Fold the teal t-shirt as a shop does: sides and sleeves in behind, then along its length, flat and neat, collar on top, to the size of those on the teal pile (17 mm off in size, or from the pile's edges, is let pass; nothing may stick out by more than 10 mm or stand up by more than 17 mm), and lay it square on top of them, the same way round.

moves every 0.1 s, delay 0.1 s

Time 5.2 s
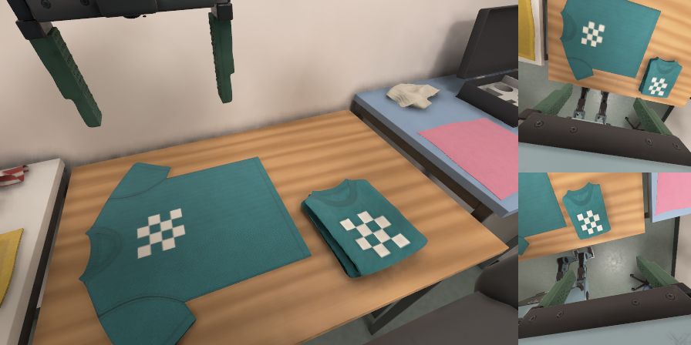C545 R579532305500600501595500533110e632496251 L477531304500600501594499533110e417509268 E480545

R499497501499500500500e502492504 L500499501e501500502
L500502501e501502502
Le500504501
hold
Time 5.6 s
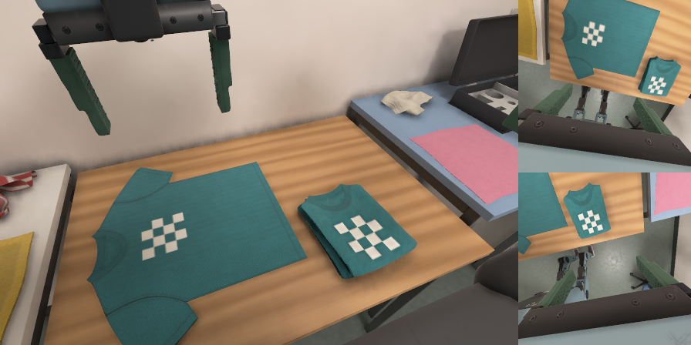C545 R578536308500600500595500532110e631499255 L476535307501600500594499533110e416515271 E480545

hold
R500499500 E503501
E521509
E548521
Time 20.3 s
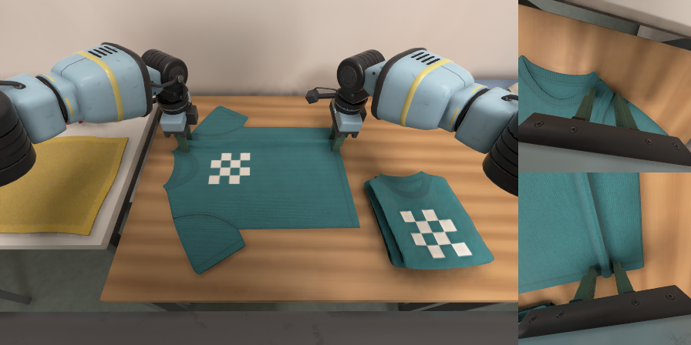C554 R551628366500600500502500600030e585556299 L452626367499600500501500600033e417551301 E500554

hold
R500502500500500500494 L500502500500500500494
hold
hold
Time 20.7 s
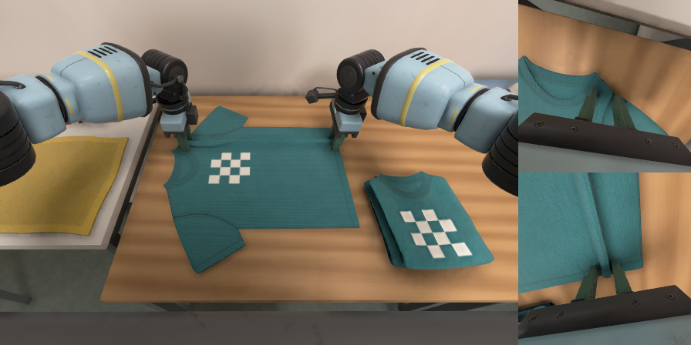C554 R551628366500600500502500600027e585556299 L452626367499600500501500600027e417551301 E500554

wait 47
R500502500500500500494 L500502500500500500494
hold
hold
hold
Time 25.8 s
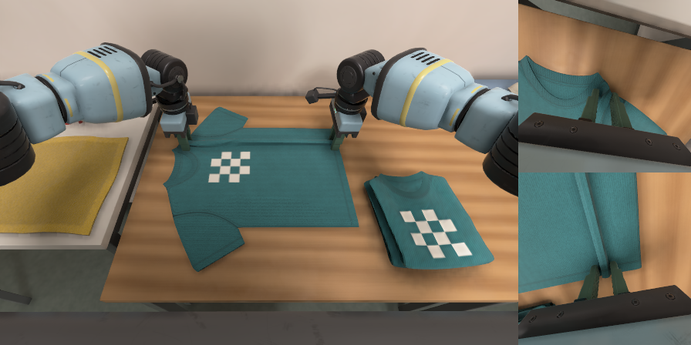C554 R551628366500600500502500600021e585556299 L452626367500600500501500600021e417551301 E500554

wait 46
R500502500500500500494 L499502501499500500493
hold
L500502500500500500500
hold
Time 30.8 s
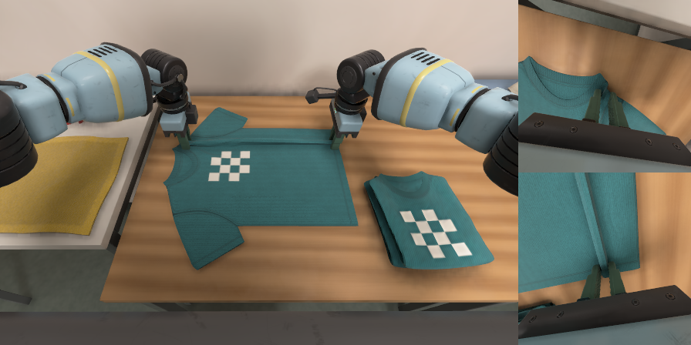C554 R551628366500600500502500600016e585556298 L452626367500600500501500600015e417551301 E500554

hold
hold
R500502501499500500494 L500502500500500500495
hold
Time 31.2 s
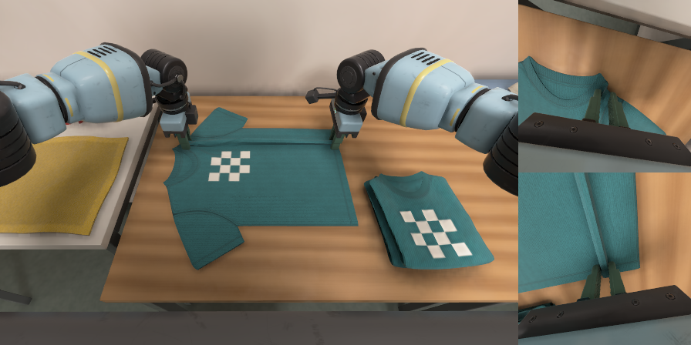C554 R551628366500600500502500600013e585556299 L452626367500600500501500600015e417551301 E500554

R499502500500500500497 L500502500500500500497
hold
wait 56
R500500500 L500500500
R500497500 L500497500
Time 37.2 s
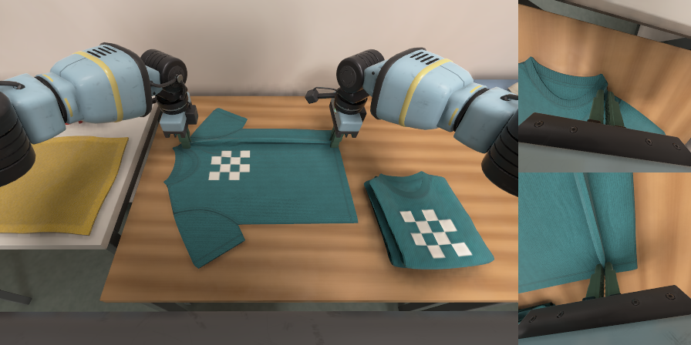C554 R551628366500600500502500600005e585556299 L452626367500600500501500600005e417551301 E500554

R500492499 L499492500
R500487499e505490500 L499486501
R501482499e505487501 L499482500
R501479499 L499479500
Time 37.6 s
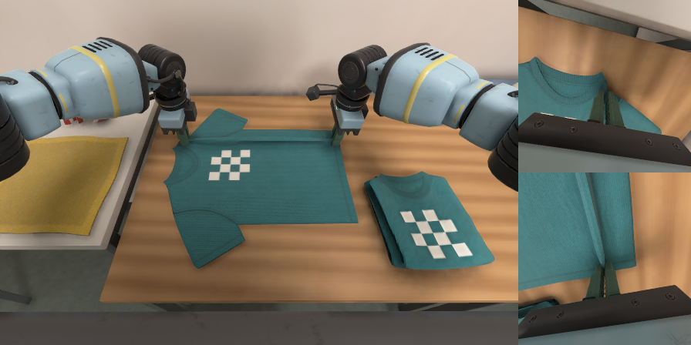C554 R551625366500600500502500600005e586554298 L452623367500600500501500600005e416549301 E500554

R501476499 L499476500
R500475499 L500475500
R500472500501500500500 L500473501501500500500
R500472501503500500500 L500472501503500500500e492481498
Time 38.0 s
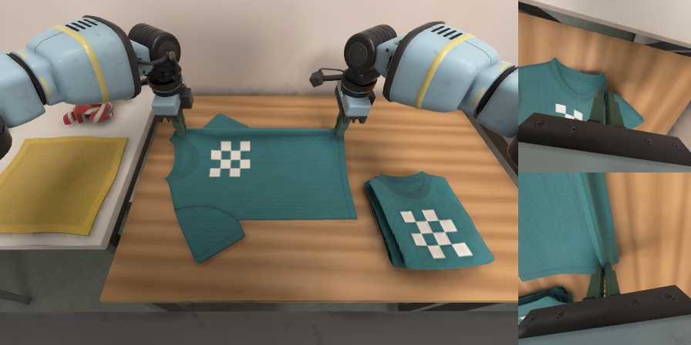C554 R551614365500600500502500600005e589548298 L451613367500600500501500600005e414544301 E500554

R501472502504499500500 L500472502504500500500
R500473502504500500500 L500472502504500500500
R500473502504500500500 L500473502503500500500
R500473502504500500500e505483499 L500472503504500500500
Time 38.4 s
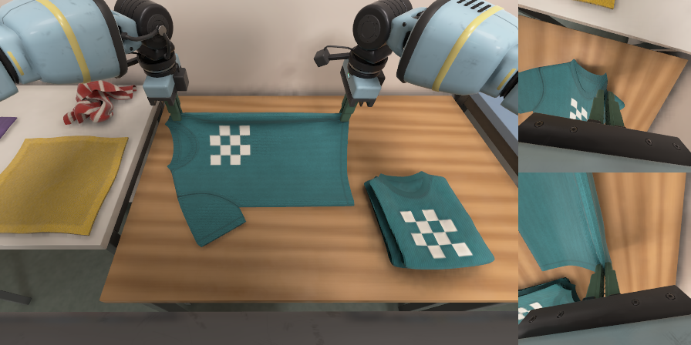C554 R551602366500600506502494600005e592543297 L452600367500600505502495600005e410536300 E500554

R500472503504500500500 L500473504504500500500
R500473503504500500500 L500473504504500500500
R500474504504500500500 L500474504504500500500
R501475504503500499500 L500474504504500500500
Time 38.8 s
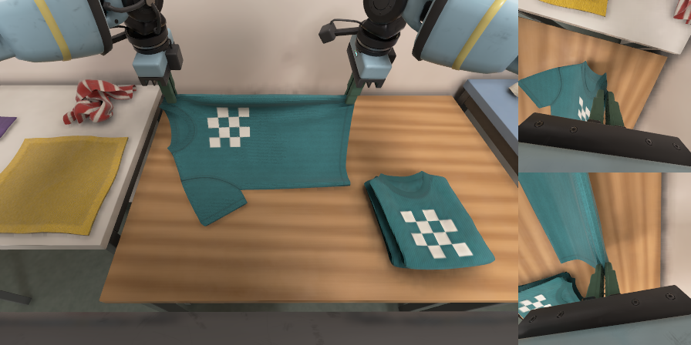C554 R551591367500599511502489599005e594536296 L452590369500599510501490599005e408530299 E500554

R501474504504500499500 L500475504504500500500
R500474504504500500500 L500474505504500500500
R500475505504500500500 L500475505504500500500
R500476505504500500500 L501475505504500500500
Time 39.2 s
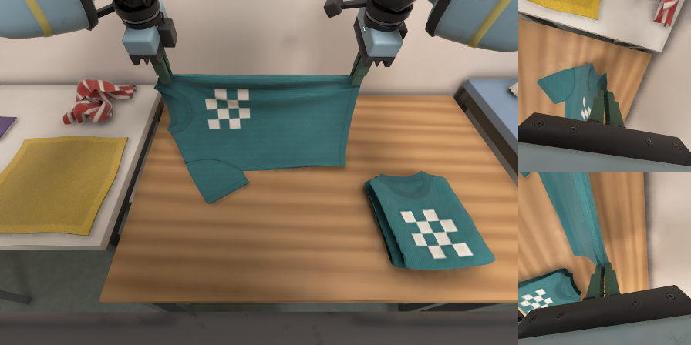C554 R551579369500598517501483598005e595531296 L452577371500598517502483598005e408525297 E500554

R500476506505500500500e500487498 L500476506504500500500
R500475507505500500500e499487498 L500476507505500500500
R500476508505500500500e498488498 L500476508505500501500
R500477509505500500500 L500477510505500501500
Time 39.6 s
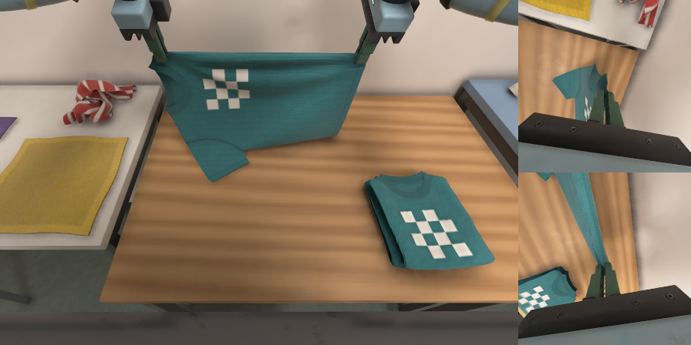C554 R551568372500597524501476597005e594526295 L452566373500597524502476597005e408521297 E500554

R500475512505500500500 L500475512506500500500
R500478512505500500500 L500478513506500500500
R500477514506500500500 L500477514505500500500
R501477515506500500500 L500478514505500500500
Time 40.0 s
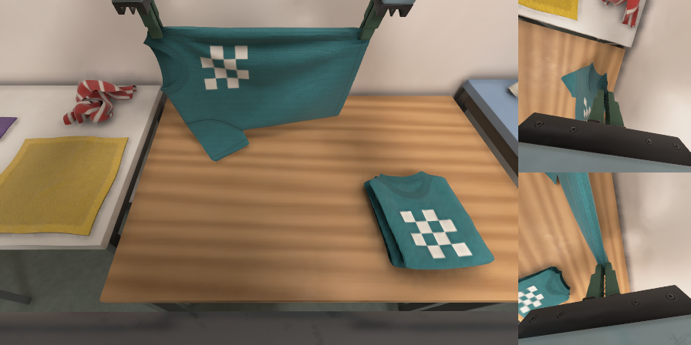C554 R551558376500595531501469595005e592522295 L452556378500595532502468595005e411517296 E500554

R500478516505500500500 L501477516506500500500
R500478516505500499500 L500478517505500500500
R500479517505500499500 L500480517505500500500
R500481516505500500500 L500481516505500500500
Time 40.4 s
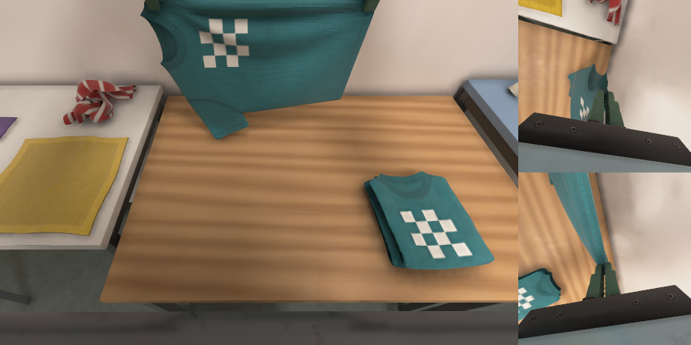C554 R551548383501592538501462592005e586518296 L452547385500592538502462592005e417514297 E500554

R500483515505500500500 L500483515505500500500
R500484514504500500500 L500485513504500500500
R500487512503500500500 L500487512503500500500
R500490510503500500500 L500489510503500500500
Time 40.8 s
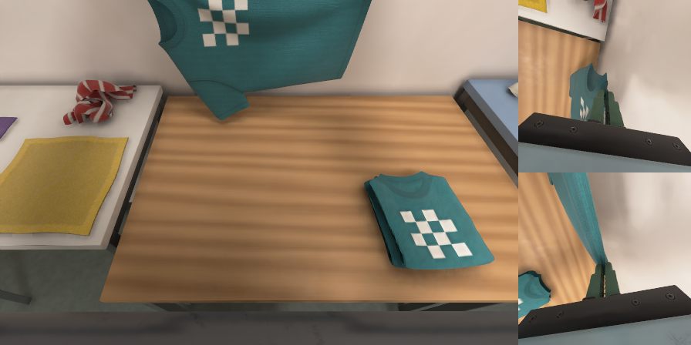C554 R551541390501590544501456590005e579515297 L452539391501590544502456590005e424512298 E500554

R500493507 L500493507
R500496504 L500496504
R500498502501500500500 L500498501
hold
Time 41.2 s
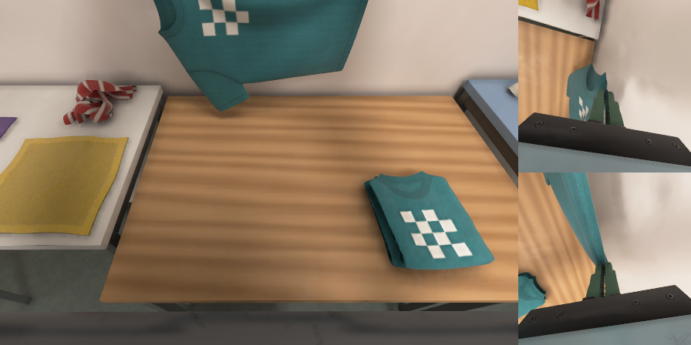C554 R551538393500589546501454589005e574514298 L452536394501589547501453589005e431511299 E500554

hold
hold
hold
hold
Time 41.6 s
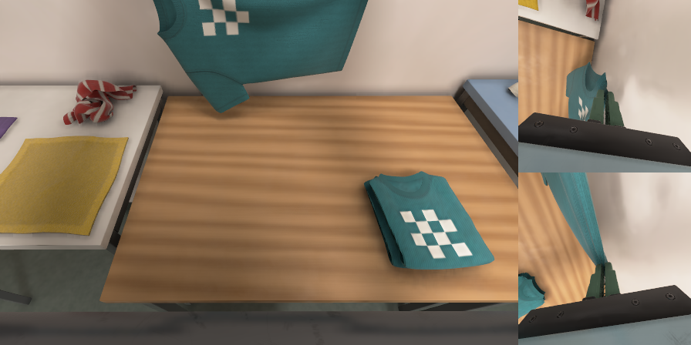C554 R551537393500588547501453588005e575514298 L452536394501589547502453589005e431511298 E500554

hold
hold
hold
hold
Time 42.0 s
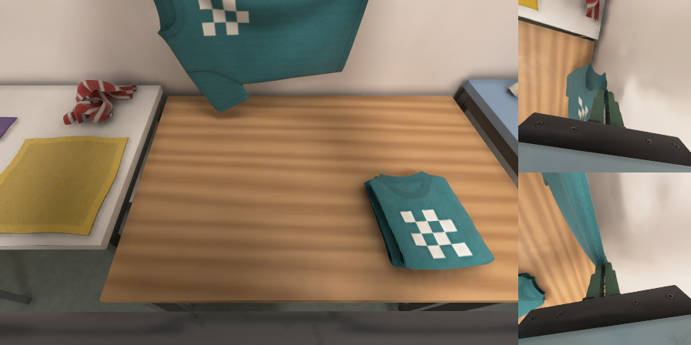C554 R551537393500588547501453588005e575514298 L452536394501589547502453588005e431511298 E500554

hold
hold
R500501499 L500501499
R500503497 L500503498
R500506495 L499505496
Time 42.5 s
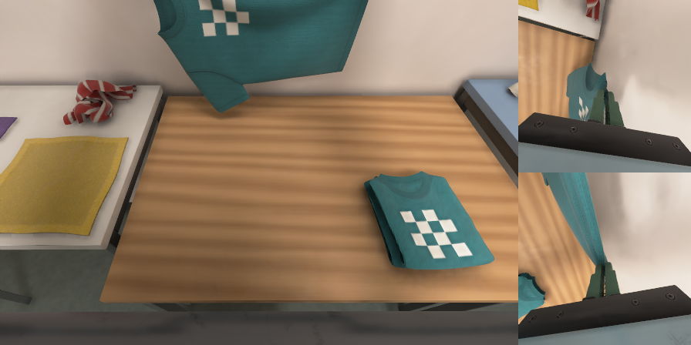C554 R551538393500588547501453588005e575514298 L452536394501589547502453588005e430511298 E500554

R499508493 L499508494
R500510491e518501497 L499510491
R500512488 L499512489
R500513485 L499513486
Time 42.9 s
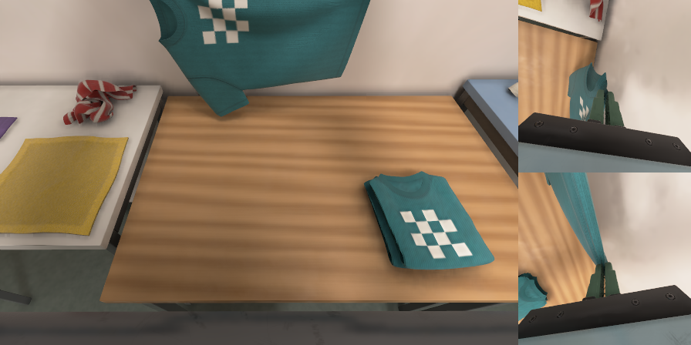C554 R551542389501588547501453588005e582515297 L452540391500588547502453588005e423512298 E500554

R499515484 L500514484
R499514482 L499514482e475499492
R499514480 L499515481
R500515479 L499515479500500500500
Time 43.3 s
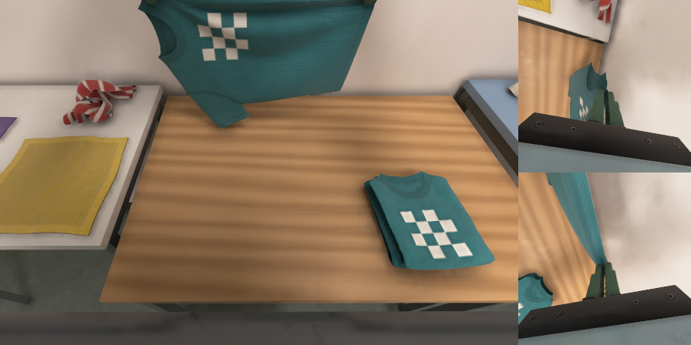C554 R551547382500588547501453588005e592518294 L451546384500588547502453588005e411512295 E500554

R500515479 L499514479
R499516479499500500500 L499515479
R499516480e515503493 L500516480
R499516481 L499516481
